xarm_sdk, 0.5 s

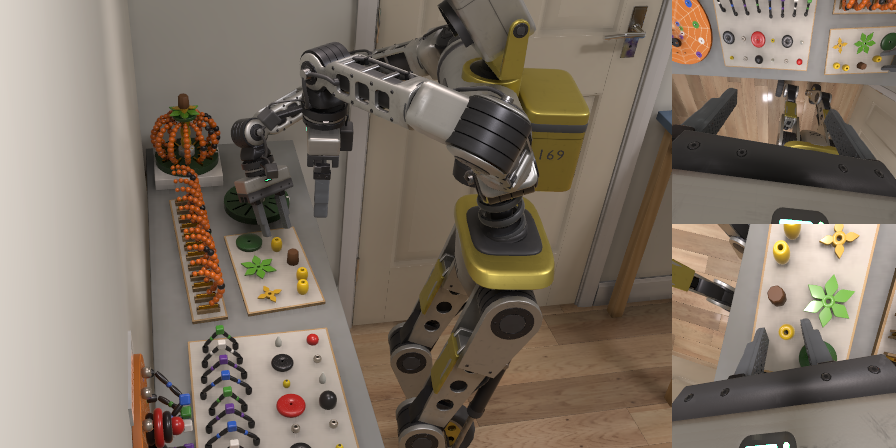R 415 -118 69, -29 37 -88, 80 61 0, 42. L 336 224 408, 0 0 -100, 0 -100 0, 110. Base. Camera 373 1330 1160, -5 -80 -60, -100 2 5
right.set_servo_cartesian([414.8, -118.4, 69.1, -179.9, -28.1, 127.3])
right.set_gripper_position(321)
left.set_servo_cartesian([336.0, 224.5, 407.8, -180.0, -0.1, 0.1])
left.set_gripper_position(850)
base.move(0.0, 0.0, 0.0)

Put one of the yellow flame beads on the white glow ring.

right.set_servo_cartesian([415.1, -118.4, 48.5, -180.0, -27.9, 127.1])
